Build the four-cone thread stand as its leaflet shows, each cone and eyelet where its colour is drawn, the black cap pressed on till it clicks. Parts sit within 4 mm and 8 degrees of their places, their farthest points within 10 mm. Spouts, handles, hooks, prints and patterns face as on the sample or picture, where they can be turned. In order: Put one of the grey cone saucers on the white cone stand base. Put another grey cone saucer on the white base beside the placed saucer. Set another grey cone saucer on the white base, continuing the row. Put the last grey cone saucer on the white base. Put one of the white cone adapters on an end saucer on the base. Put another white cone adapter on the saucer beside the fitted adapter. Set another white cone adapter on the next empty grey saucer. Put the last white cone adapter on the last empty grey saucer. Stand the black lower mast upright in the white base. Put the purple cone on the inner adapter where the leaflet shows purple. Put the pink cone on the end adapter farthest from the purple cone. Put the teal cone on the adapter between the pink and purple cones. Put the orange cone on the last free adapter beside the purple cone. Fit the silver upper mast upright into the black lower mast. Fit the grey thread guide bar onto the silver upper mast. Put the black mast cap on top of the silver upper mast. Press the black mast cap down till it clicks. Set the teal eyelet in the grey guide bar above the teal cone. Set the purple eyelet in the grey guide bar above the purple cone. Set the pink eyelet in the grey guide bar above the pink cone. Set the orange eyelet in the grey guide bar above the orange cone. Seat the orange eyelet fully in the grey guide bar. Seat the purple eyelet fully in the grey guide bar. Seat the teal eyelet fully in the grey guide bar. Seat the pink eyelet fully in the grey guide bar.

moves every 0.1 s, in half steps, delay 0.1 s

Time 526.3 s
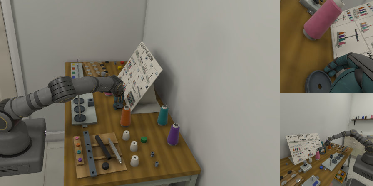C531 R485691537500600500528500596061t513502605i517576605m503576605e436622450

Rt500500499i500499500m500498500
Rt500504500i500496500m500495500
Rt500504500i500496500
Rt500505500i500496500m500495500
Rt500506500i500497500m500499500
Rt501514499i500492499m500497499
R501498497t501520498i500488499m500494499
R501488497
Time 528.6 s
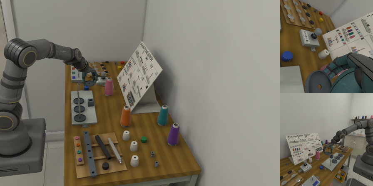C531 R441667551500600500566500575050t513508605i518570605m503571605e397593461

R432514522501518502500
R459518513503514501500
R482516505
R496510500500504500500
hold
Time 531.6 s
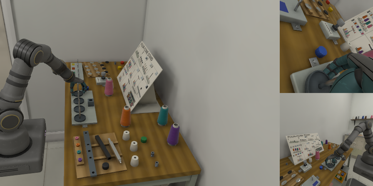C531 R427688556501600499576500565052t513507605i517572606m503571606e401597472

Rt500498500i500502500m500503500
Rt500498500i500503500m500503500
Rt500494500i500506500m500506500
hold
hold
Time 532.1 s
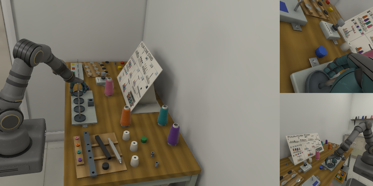C531 R427688556501600499576500565062t513503605i517577606m503576606e401597472

hold
R501492497
R501482497
R503460496500502500500t500505500i500496500m500495500
R504434495499508498500t500511500i500490500m500490500
R510414485496516497500t500503500i500499500m500499500
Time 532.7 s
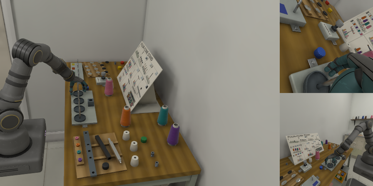C531 R427686555501600499576500565065t513500605i517578606m503578606e400597471

R520408470495524498500t500509500i500496500m500498499
R537414447494528497500t500502500m500496500
R553430423492532498500t500503500m500495500
R566448404492532498500t500501500i500497500m500496500
R573470393490532499500t500503500i500499500m500499500
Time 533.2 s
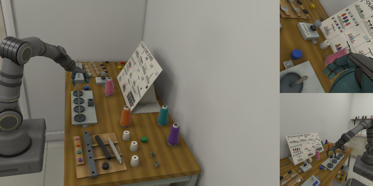C531 R432669548502600495585501553049t513509605i517571606m503570605e392593463

R578484388490530499500t500510499i500494499m500497499
R578494386491530500500t500499500i501500500m500499500
R580498385491530500500t500506499i500495499m500497499
R580500385491528500500t500496500i500501500m500501500
R580500385490528499500
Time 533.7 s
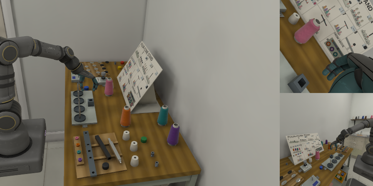C531 R447665525501599489595503532042t513513605i518568605m503567605e384591457

R580500385492528498500
R580500385492528498500
R578500386493528499500
R578500386491528500500
R578500386491528500500
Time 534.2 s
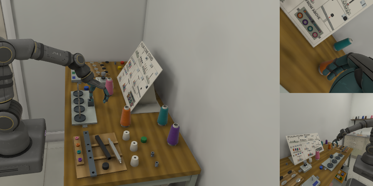C531 R464665501498599483599504512045t513511604i517568605m503568605e383590455

R581500386490528499500
R581498386492528498500
R578500386492528498500
R578500386492528498500
R578500386492528498500
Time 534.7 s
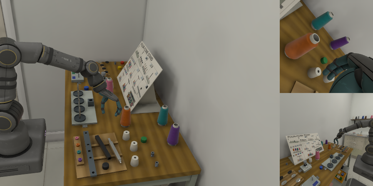C531 R480665477495597478600504492045t513511604i517568605m503568605e390591454

R580500385491528500500
R578502386491528500500
R578506388491528500500
R575516392492530498500e574528482
R572528396490530499500
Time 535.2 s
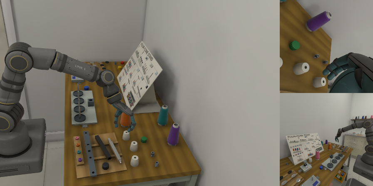C531 R496665453489596474596503471045t513511604i517568605m503568605e403594452

R561544409490530499500
R550558429491528500500
R534562454493524499500
R520556475496518500500
R509540488497512499500
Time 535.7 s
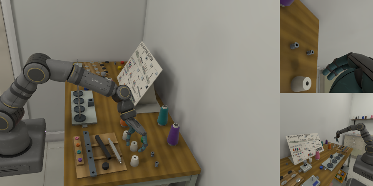C531 R508674436483594471588501452045t513511604i517568605m503568605e418602450

hold
hold
hold
hold
hold
R500500500
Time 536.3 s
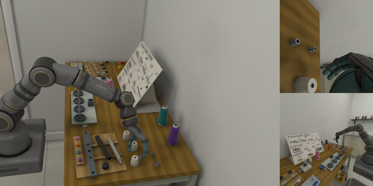C531 R509679434482594471585500447045t513511604i517568605m503568605e422605450

R498500501
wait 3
R500508500
R502518499
R502534499
R503542501500498500500
R503540501
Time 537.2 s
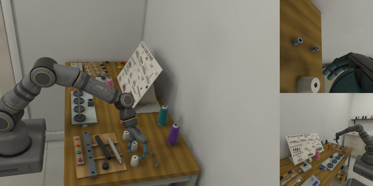C531 R509682434482594471585500447045t513511604i517568605m503568605e422605450

R501530502
R500516500
hold
hold
hold
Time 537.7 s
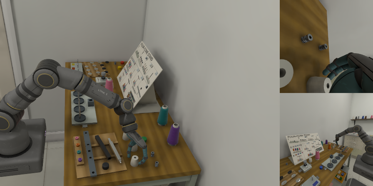C531 R509688435483594471585500448045t513511604i517568605m503568605e424607451

Rt500506500i500494500m500495500
Rt500511500i500489500m500489500
Rt500512500i500488500m500488500
Rt500501500i500499500m501500500
Rt500507499i500496499m500499500
Rt501513497i500492498m500498499
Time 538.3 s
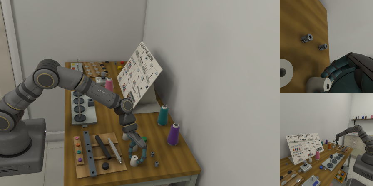C531 R509688434482594471585500448027t513520605i517559606m503559605e424607451

Rt502520494i500487497m500493498
Rt502517495
R502492499t501511497i499490498m500496499
R502480499m500495499
R497456502i499491498
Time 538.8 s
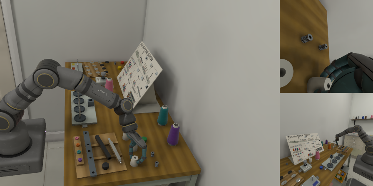C531 R509687434482594471585500448023t513523604i518558605m503559605e424607451

R490428508500498500500m501496499
R476408523500494500500
R456406540500492500500
R435420564498490501500
R415440582498492501500t501513497
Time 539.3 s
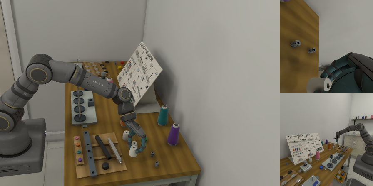C531 R506674437483594470587500450023t513522604i518558605m504558605e417601451

R402462591499492503500t501515496i500489497m500495499
R396478597501492502500t501516495m500495498
R395488599501492502500t502517494i499488496m500494498
R393492600501492502500t502518494i499487496m500493498
R393494600501492502500
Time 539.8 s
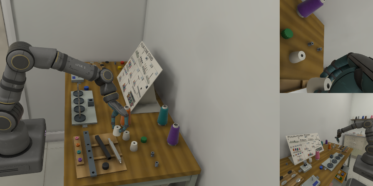C531 R487665456485594469590500456022t513523604i518557605m503558605e400593454

R393494600501492502500
R394494602500494500500
R394494602500494500500
R393496600501494502500
R393496600501492502500
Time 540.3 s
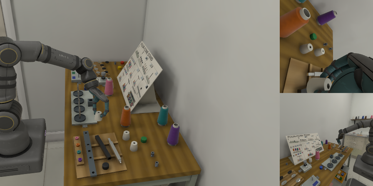C531 R465664477487594468592499461022t513523604i518557605m503558605e387591455

R398498596501492502500
R406502591501492502500
R423512572501494502500
R449520549
R473520526t502512497i499491498m501495498
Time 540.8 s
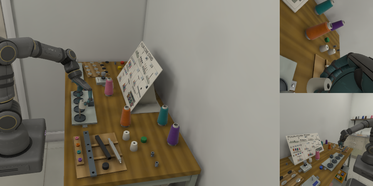C531 R444664496489594468594499466022t513523604i518557605m503558605e384590457

R490514510
hold
hold
hold
hold
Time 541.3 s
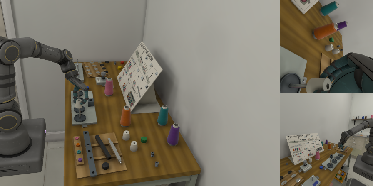C531 R440666500489594468594500467023t513522604i518557605m504557605e385591458

R502500499500498500500
R503500498502498499500
R503500498506498499500
R503500498510500497500
R503500498511500496500
R503502498509500495500
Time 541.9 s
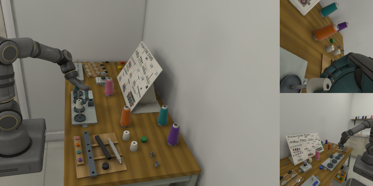C531 R441667500490595471595500468023t513522604i518557605m504557605e384591457

R503506498
R502510499
R502514499
R502516499
R502522499
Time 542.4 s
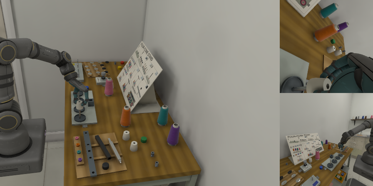C531 R441669500492596474595499468023t513522604i518557605m504557605e383590456

R501532497
R501548497
R502558499
R502562499
R502554499
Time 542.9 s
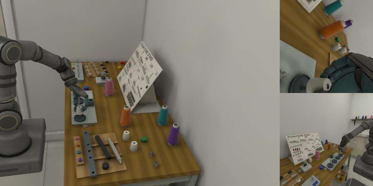C531 R441677500492596474595499468023t514522604i518556605m504557605e386591459

R501538497
R502522499
hold
hold
hold
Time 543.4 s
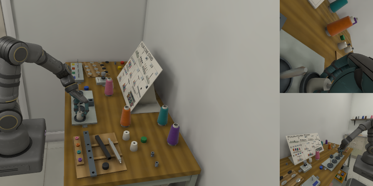C531 R441684500492596474595499468023t513522604i518556605m504557605e391592461

Rt500511497i500493498m500497499
Rt500504500i500498500m500499500
Rt500499500i500501500m500501500
Rt500499500m500501500
Rt501499500i500502500m500502500
Rt501498500i500502500m500503500
Rt501494500i500506500m500506500
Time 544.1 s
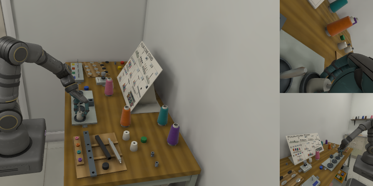C531 R441684500492596474595499468027t513519605i518558605m504559605e391592461

Rt500494500m500504500
Rt499496500
Rt499499500m500501500
R501498497
R501488497
R501474497t500498500i500502500m500502500
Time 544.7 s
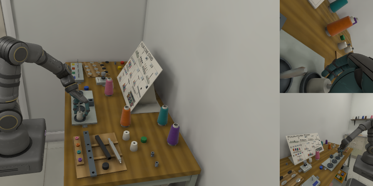C531 R441684500492596474595499468037t513514605i518564605m503564605e391592461

R502448499501504502500t500496500i500504500m500504500
R507426496500506500500
R521410488498510501500
R537406477498514501500
R561414462497518502500
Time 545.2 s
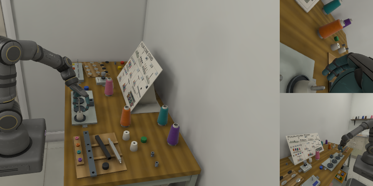C531 R442673499491596474594499465044t513511605i518568605m503568605e386591458

R581430448497518502500
R598452437497518502500
R610470430498518501500
R614486425498516501500
R616494424498516501500
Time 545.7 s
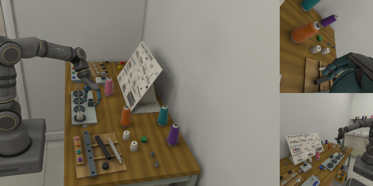C531 R458659489486595474589500453045t513511605i518568605m503568605e388591457

R616500424498516501500
R616500424497516499500
R617502426497514499500e580528497
R615504427497514499500
R611514427498516501500
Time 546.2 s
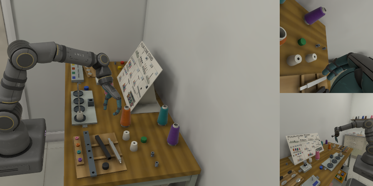C531 R482658474482595474582500443045t513511605i518568605m503568605e403595458

R607524429498516501500
R598544437498518501500
R585562446497518499500
R563580461497516499500
R542586472497514499500
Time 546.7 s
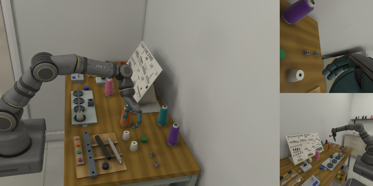C531 R503665460477594476575501434045t513511605i518568605m503568605e421605458

R524574485498510501500
R511556491498508501500
R503530498
R500514500
hold
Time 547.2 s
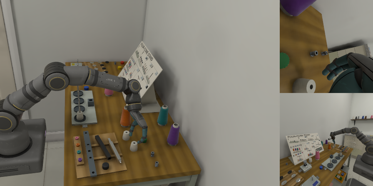C531 R509679456475594476569500428045t513511605i518568605m503568605e429613459

hold
hold
R499508498
R499518498
R499534498
R499542498
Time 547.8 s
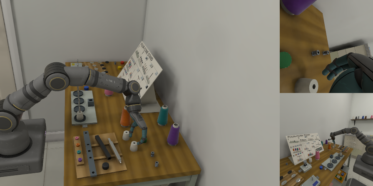C531 R509680456475594476569500428045t513511605i518568605m503568605e430613459

R499538498
R499528498
R500516500
hold
hold
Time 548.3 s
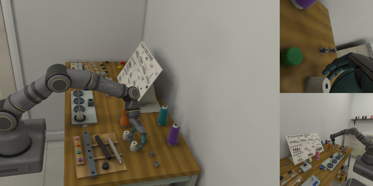C531 R509687456475594476569500428045t513511605i518568605m503568605e431615460

hold
Rt500507500i500494500m500495500
Rt500512500i500489500m500489500
Rt500513500i500488500m500488500
Rt500503499i500498499m500499500
Rt501508498i499495499m500499500
